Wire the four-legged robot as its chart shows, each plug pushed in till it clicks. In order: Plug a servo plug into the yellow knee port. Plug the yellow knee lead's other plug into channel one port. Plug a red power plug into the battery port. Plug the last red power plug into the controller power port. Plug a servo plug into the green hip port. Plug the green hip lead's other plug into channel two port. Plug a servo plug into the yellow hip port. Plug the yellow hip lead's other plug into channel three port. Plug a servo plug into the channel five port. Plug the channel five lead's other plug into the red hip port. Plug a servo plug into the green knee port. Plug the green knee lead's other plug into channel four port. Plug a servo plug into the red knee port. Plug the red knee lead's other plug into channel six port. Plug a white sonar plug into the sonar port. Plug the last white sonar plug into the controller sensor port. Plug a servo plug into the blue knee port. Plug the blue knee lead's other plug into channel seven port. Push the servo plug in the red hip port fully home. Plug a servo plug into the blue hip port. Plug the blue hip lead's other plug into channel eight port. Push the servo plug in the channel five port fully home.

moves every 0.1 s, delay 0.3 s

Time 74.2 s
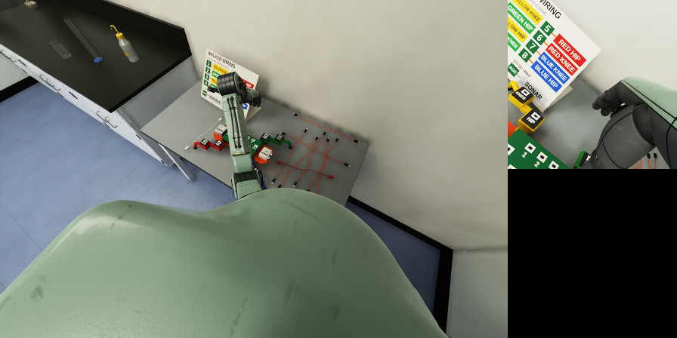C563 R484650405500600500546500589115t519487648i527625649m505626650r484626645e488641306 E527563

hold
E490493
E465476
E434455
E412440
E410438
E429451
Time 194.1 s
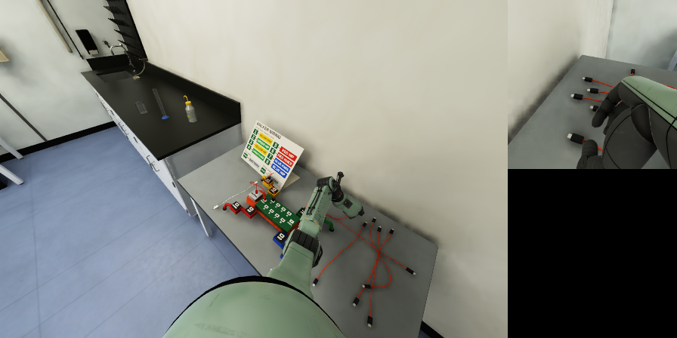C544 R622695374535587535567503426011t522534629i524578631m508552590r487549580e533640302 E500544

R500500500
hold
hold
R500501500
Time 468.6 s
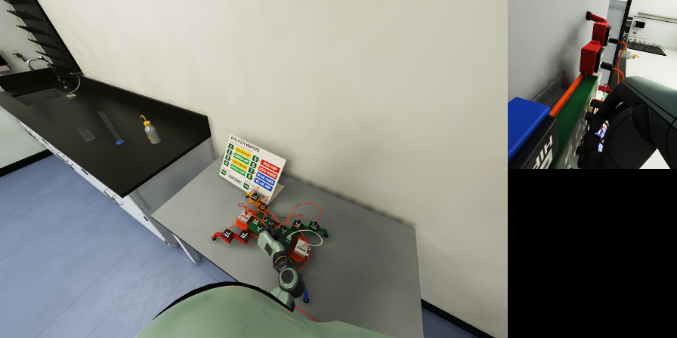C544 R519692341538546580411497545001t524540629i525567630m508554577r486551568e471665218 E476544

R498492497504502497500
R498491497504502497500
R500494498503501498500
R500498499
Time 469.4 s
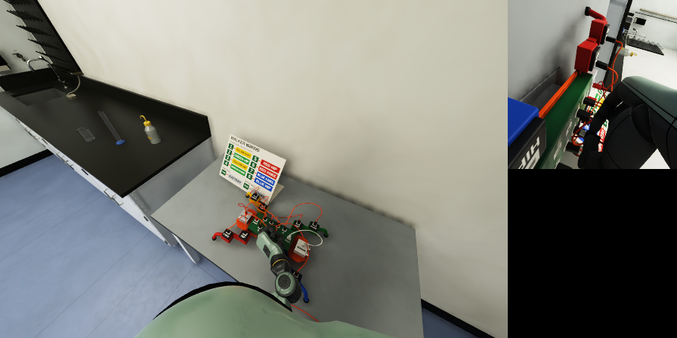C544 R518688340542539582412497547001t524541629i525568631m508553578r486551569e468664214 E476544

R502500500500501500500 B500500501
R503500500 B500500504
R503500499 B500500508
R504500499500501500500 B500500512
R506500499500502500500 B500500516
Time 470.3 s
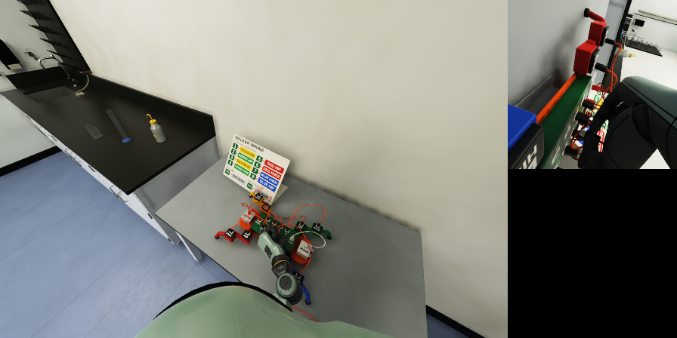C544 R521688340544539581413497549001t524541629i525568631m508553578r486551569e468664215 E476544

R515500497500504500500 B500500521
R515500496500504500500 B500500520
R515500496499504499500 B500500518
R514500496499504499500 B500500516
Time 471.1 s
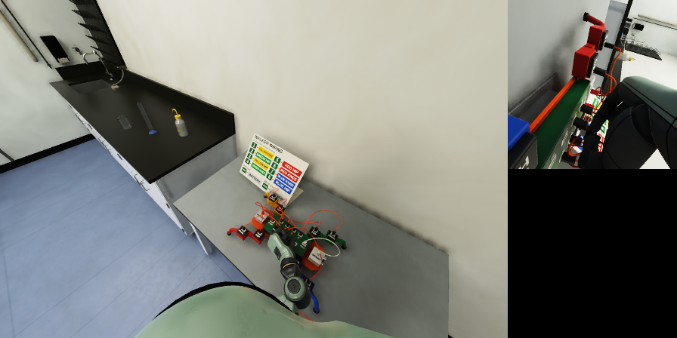C544 R533688336552539576418498558001t524541629i525568631m508553578r486551569e466665219 E476544

R506500498500502500500
R505500498t499503499m500500501
R503500499
hold
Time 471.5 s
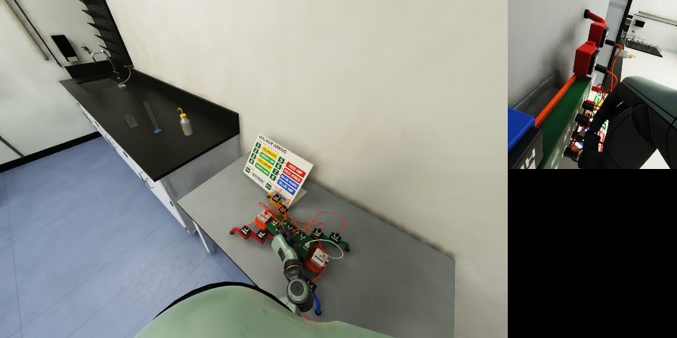C544 R537688335555539574421497561001t524541629i525568631m508553578r486551569e466665220 E476544

Rt500504498i501496498
hold
hold
R499501500502502498500
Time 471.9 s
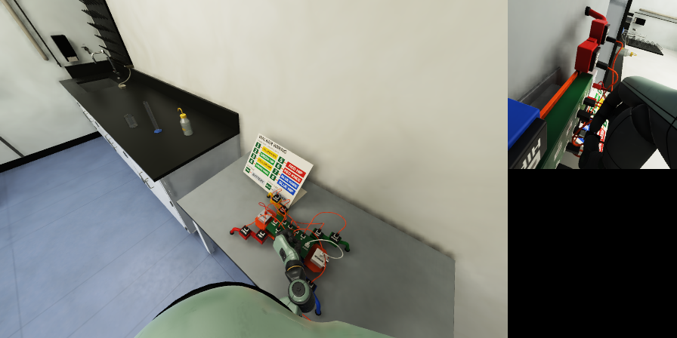C544 R538688335556539573421497562001t523541629i525568631m508553579r486551569e466665221 E476544

R499502500504505496500
R498503499504505495500
R498503499504505495500
R499503500504505495500
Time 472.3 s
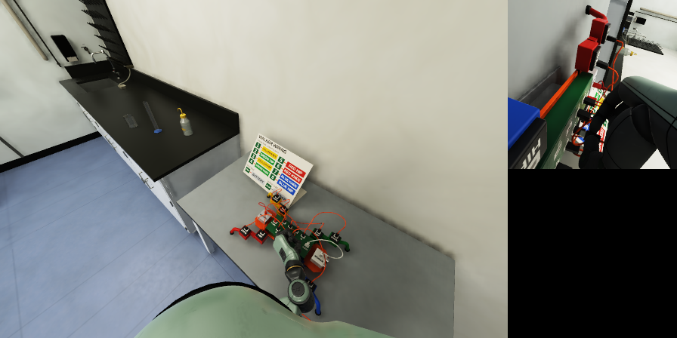C544 R538688335557537573422497563001t523541629i525568631m508553579r486551569e465665220 E476544

R499503499504505495500
R499501499m500500499
R499500499501501499500
hold
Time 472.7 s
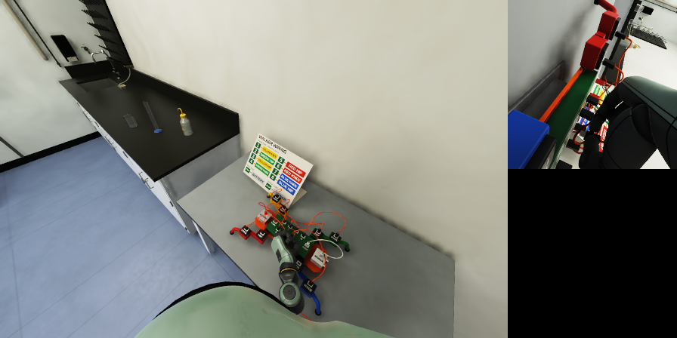C544 R538689335566529570427499569001t523541629i525568631m508553579r486551569e463663214 E476544

hold
hold
hold
hold
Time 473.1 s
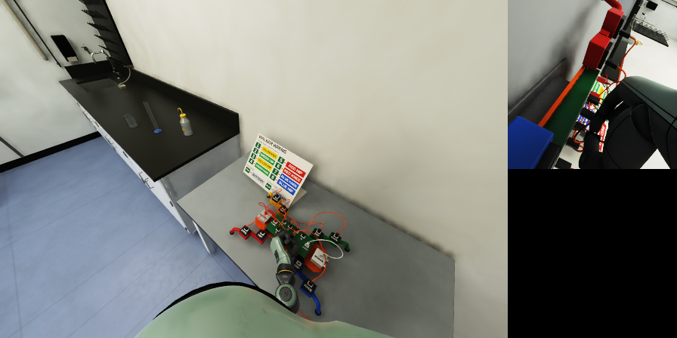C544 R538689334568525569429499571001t523541629i525568631m508553578r486551569e463662212 E476544

R499501500
hold
R500500500
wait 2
R500502502503501502500
R501505503505502504500
R501505501
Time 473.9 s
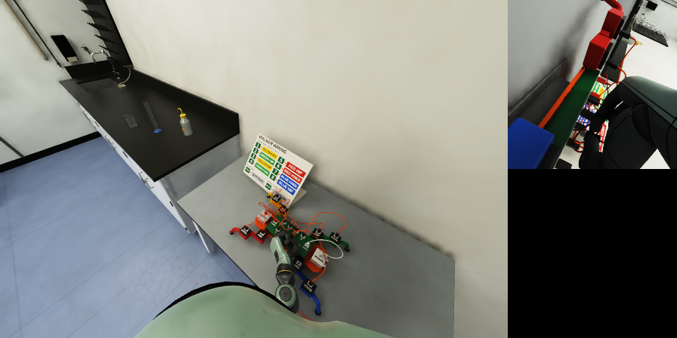C544 R538690334568525569429499571001t523541629i525568631m508553578r486551569e463662212 E476544

R500504500
R500504500501500500500
R500503500
R500503500
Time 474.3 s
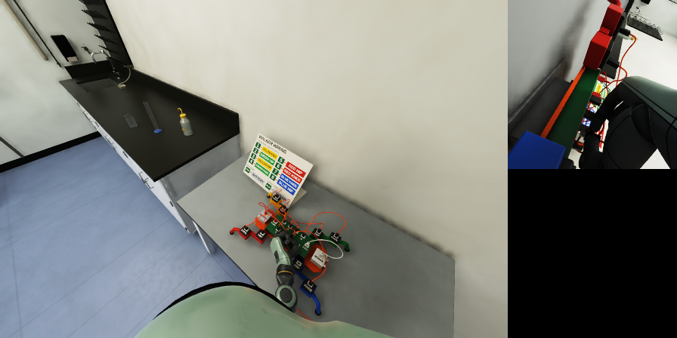C544 R538691335569524569431494572001t523541629i525568631m508553578r486551569e463662212 E476544

R500503500
R501502500
R501502500
Rt500505498
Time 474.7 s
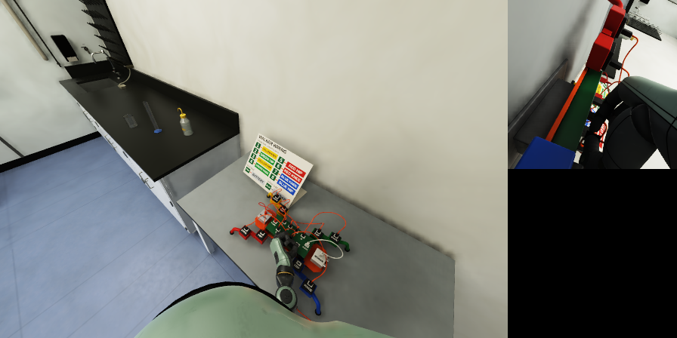C544 R538693335569524569430493572001t523541629i525568631m508553578r486551569e463662212 E476544

R500501501t501506498i501495498m500501499r500501499
Rt501507497i501494497m500501498
Ri501493497r500501498
Rt502509496i501492496
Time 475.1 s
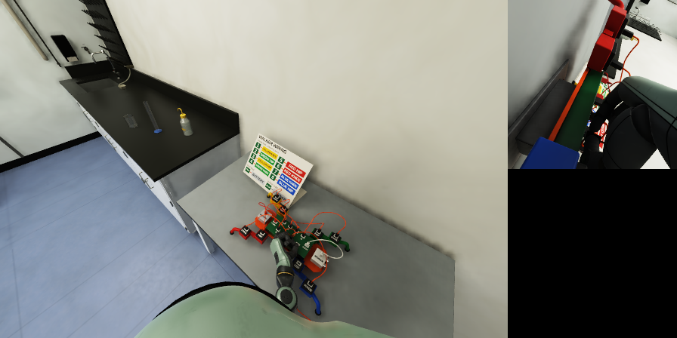C544 R538693335569524569430493572000t522541629i525568631m508553578r486551569e463662213 E476544

R501502501t502510495i502491495
hold
R501503500
R500504500t502510495
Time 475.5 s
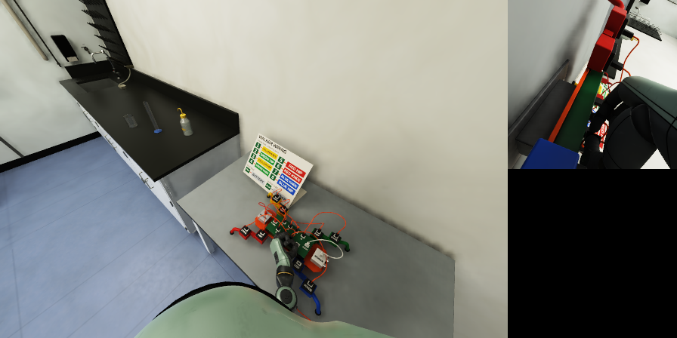C544 R538693335568524569430493572001t522541629i525568631m508554576r486552567e463662213 E476544

hold
hold
R501502501
hold
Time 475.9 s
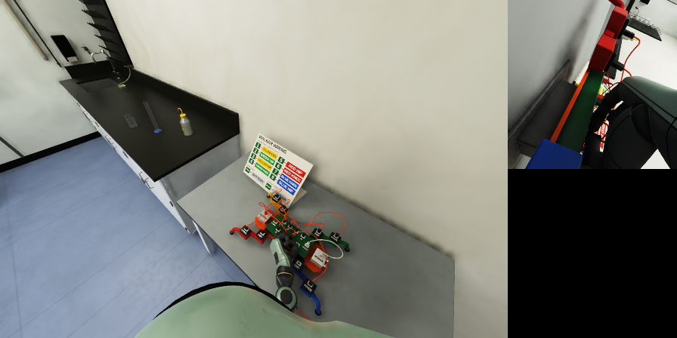C544 R538694335569524569430493572000t521541629i526568631m508554576r486552567e464662213 E476544

hold
R501502501t503511495i500490494
R501503501i501489494
R501503501
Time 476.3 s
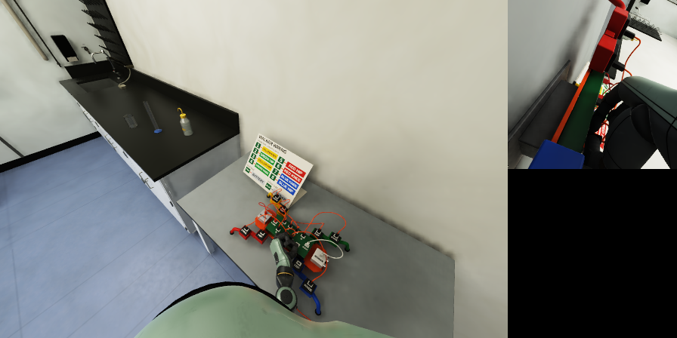C544 R538694335568524569430493571000t521542629i526567631m508554576r486552567e464662213 E476544

Rt504512494
hold
hold
R500501501t502506497i500494497
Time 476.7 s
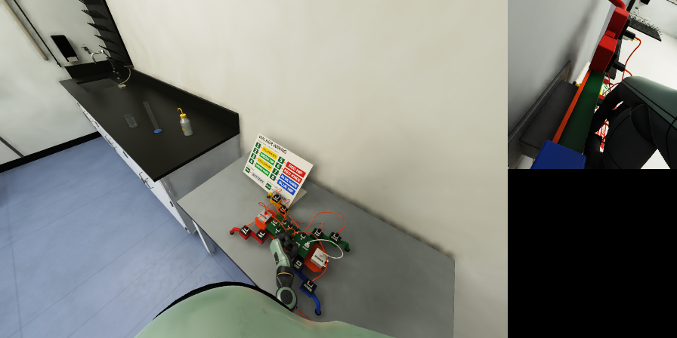C544 R538694335568524569430493571000t521541629i525567631m508554576r486552567e464662213 E476544

R500500500t499500500i500499500
R500499500t500499500i500501500
R499498499
R494494494t500498500i500502500
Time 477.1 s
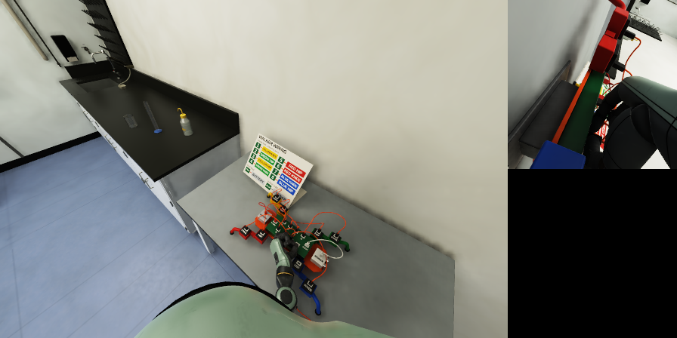C544 R538694335568524569430493572001t521541629i525567631m508554576r486552567e464662213 E476544

R489489488t500497500i499504500m500499503r500499502
R490478488499497502500t501495500i499507500m500499507r500498506
R493470492498494504500t501497500i499506500m500500507r500499506
R498474498494491508500t501499500i499504500m500500507r500499507
